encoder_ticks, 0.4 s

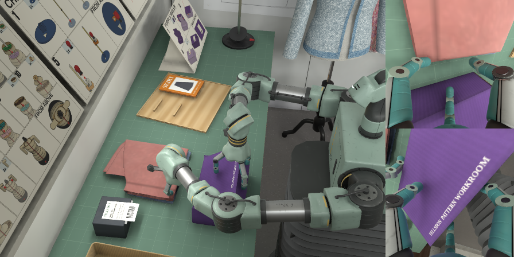R joints 89 14 -77 109 -133 128 49, 416 -5 151, 0 0 -100, -100 0 0, 117, tips 0 -65 147, 57 35 146, -57 35 146. L joints 83 14 -84 61 -107 87 -41, 617 -3 65, 0 -40 -92, 50 -79 34, 83, tips 0 50 146, 44 -25 147, -42 -24 147. Torso joints 253. Base. Camera 336 1038 1286, 16 -73 -67, -98 -19 -2
3059,2210,1173,3286,531,3506,2602,117,0,-65,147,57,35,146,-57,35,146,2995,2203,1087,2742,831,3037,1585,83,0,50,146,44,-25,147,-42,-24,147,253,0,0,2048

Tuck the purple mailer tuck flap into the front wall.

3023,2214,1129,3383,427,3472,2694,102,0,-65,147,55,31,147,-56,31,147,2995,2203,1087,2742,831,3036,1586,86,0,50,146,43,-25,147,-46,-26,146,253,0,0,2048
